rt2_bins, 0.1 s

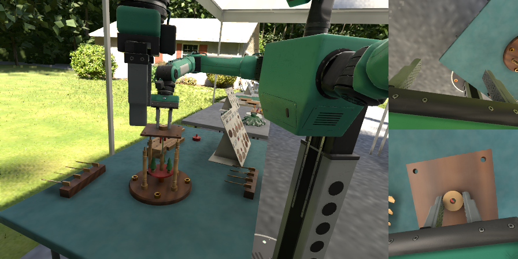R 544 -113 272, 4 34 -94, 99 -11 0, 33. L 589 370 450, 0 0 -100, 0 -100 0, 110. Base. Camera 564 685 515, -17 -94 -30, -98 15 8

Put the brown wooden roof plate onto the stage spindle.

0 128 128 122 128 128 128 254 128 128 128 128 128 128 0 128 128 128
